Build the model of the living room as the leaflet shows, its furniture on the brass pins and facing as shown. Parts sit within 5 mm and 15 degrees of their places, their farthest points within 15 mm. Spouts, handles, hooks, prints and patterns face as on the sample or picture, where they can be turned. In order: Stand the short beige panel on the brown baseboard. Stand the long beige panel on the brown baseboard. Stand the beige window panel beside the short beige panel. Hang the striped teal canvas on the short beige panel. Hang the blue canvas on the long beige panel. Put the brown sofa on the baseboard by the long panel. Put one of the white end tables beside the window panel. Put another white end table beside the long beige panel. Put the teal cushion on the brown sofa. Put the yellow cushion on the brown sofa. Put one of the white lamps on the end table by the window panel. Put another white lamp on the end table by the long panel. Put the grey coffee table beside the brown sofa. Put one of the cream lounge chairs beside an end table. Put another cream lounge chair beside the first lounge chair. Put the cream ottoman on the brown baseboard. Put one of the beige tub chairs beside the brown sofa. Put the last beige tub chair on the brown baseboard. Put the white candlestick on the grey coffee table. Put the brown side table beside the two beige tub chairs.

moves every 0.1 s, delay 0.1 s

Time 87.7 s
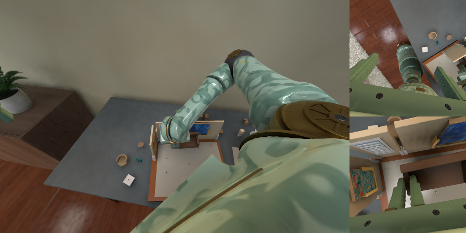C549 R499630325497594534600500507010e553550347 L406546281499600501575500566110e389495210 E459549

R517526510e521517492
R510518507501501500500e512511495
R505510503
hold
hold
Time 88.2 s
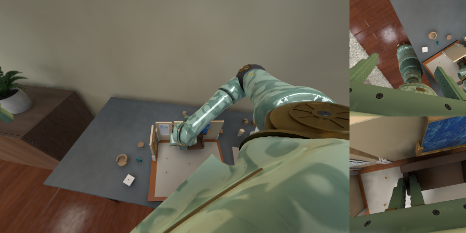C549 R507643331499594535600500504010e563558344 L406546281499600500575500566110e389495210 E459549

hold
hold
hold
R499499500
hold
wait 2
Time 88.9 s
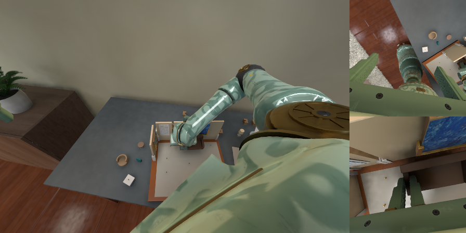C549 R507643331499594535600500504010e563558344 L406546281499600500575500566110e389495210 E459549

R500501500499500500500
R500503500497501500500
R500505500496501500500
R500505500497500501500
R500505500498500501500
R500505500
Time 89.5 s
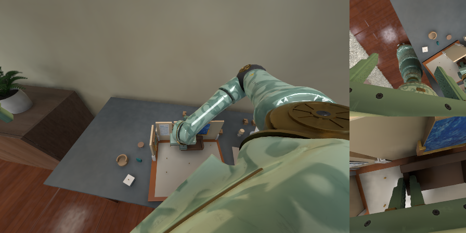C549 R507645331498595530600501503010e564558344 L406546281499600500575500566110e389495210 E459549

R500505499
R500507500
R501508501
R501508501
R500500500500500500500
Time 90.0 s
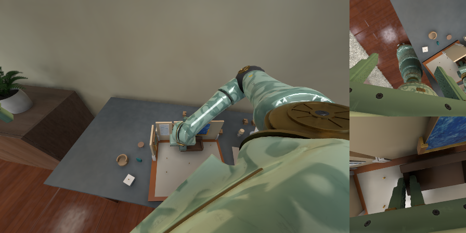C549 R506647331498596530600501503010e563559344 L406546281499600501575500566110e389495210 E459549

R501499501
hold
hold
hold
hold
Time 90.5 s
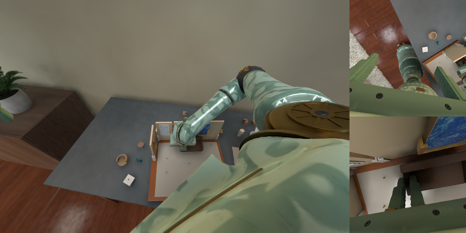C549 R506647331498596529600502503010e564559344 L406546281499600501575500566110e389495210 E459549

R501499501501500500510
hold
hold
R500499499
hold
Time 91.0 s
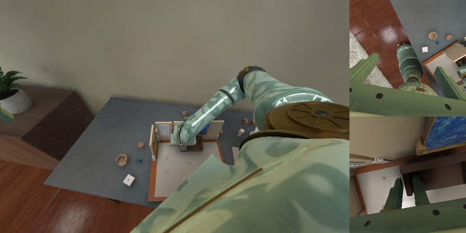C549 R507647331498595530600502503020e564559344 L406546281499600501575500566110e389495210 E459549

hold
hold
R500492500
R500484500
R500477500
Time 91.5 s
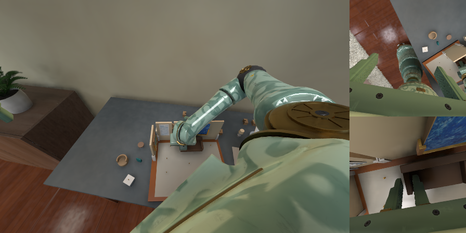C549 R506645331498595530600502503020e564559344 L406546281499600500575500566110e389495210 E459549

R504475500500500499488
R517478501
R530485503500499499492
R532503503
R527520502500500499500
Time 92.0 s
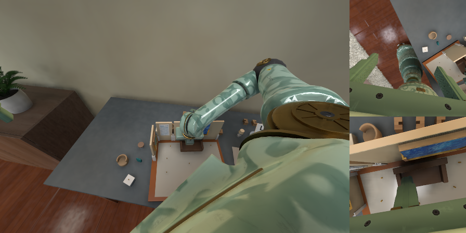C549 R516636332498595530600501504000e577552340 L406546281499600501575500566110e389495210 E459549

R516525502
R507520501
R501510500
R501503499
hold
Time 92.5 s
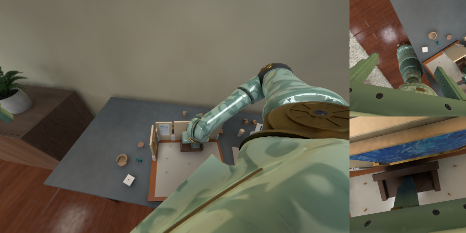C549 R520644332499595530600500503000e578554339 L406546281499600500575500566110e389495210 E459549

hold
R500500500
R500502500
R500504500
R500506499e496501502
R500506499e495501502
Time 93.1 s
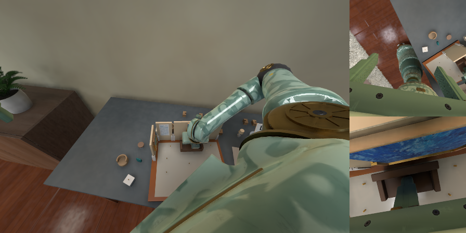C549 R520646332499595530600500503000e578555340 L406546281499600501575500566110e389495210 E459549

R499505500
R500505500
R500506500
R500506500
R500505500
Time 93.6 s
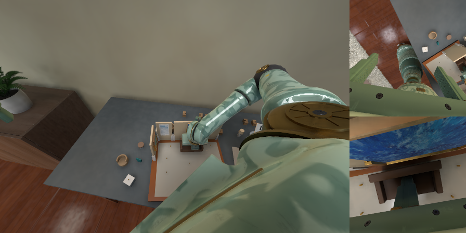C549 R520649332499595530600500503000e576556340 L406546281499600501575500566110e389495210 E459549

R500506500
R500509500
R500511500
R500514500
R500516501
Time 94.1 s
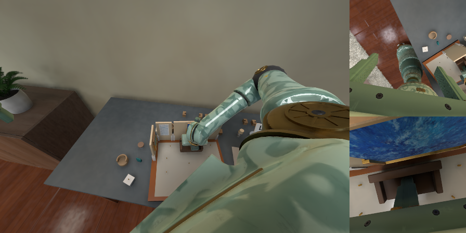C548 R520649333499595531600500503000e575557341 L406546281499600501575500566110e389495211 E459549

R500501501
hold
hold
hold
hold
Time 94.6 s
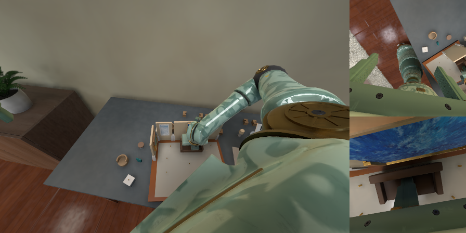C549 R520649332499595530600500503000e576557340 L406546281499600500575500566110e389495210 E459549

hold
R500493499
R499484499499499500500
R496474498500498500500
R491468496500496500510
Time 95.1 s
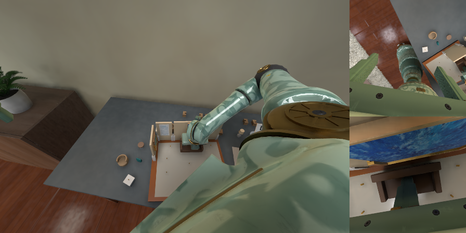C549 R520646332499596529600500504000e577555339 L406546281499600500575500566110e389495210 E459549

R478470489499492500508
R466476483499487500506e472496513
R457483479499483500500e458502515
R455488477500483499512e452505515
R455492474499484500500e448507511
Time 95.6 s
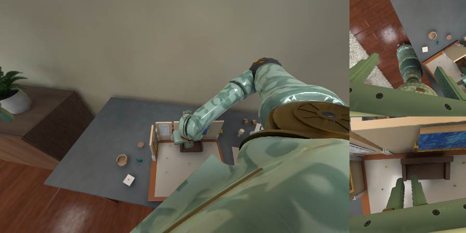C549 R507633326494596528598500522015e569553344 L406546281499600500575500566110e389495210 E459549

R454494472499484500514
R454496471499485500500
R455499470499486500513
R455501470499485500500
R456502470499484500506
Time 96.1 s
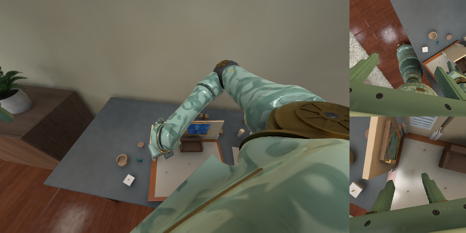C549 R484630311487596524588500548054e540556347 L406546281499600500575500566110e389495210 E459549

R458504472499483500500
R461506475499483500500
R466507479499483500500
R469508482499483500500
R471509484499483500500
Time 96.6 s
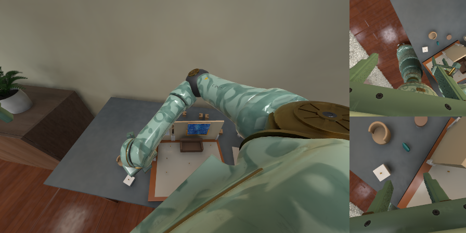C549 R463633298482597518570500571060e518561341 L406546281499600500575500566110e390495210 E459549

R473511485499483500503
R476515487499484500500
R479518488500486500500
R486519492500490500500
R493517496500494500500
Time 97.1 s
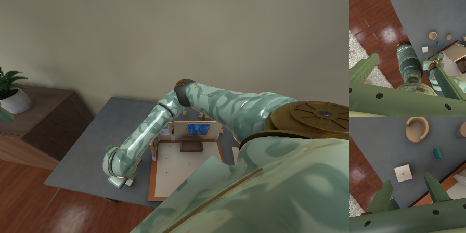C549 R449640290478597511547500588063e509566334 L406546281499600500575500566110e389495210 E459549

R498511499
hold
hold
hold
hold
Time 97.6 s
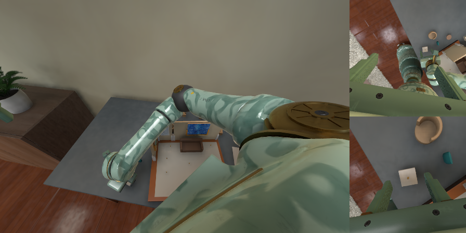C549 R447645289478597510542500591063e508569332 L406546281499600500575500566110e389495210 E459549

hold
R501499500
hold
R501500500
R501500500
hold
R500500500
R499506500500501500500
R498512500500502500500
R499518499e499508494
R500520499e500509494
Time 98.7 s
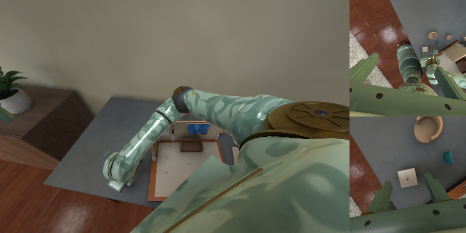C549 R446648289478597510544500590063e508572331 L406546281499600501575500566110e389495210 E459549

R500519500e501510495
R501515500e501509496
R500507500
R500502499
hold
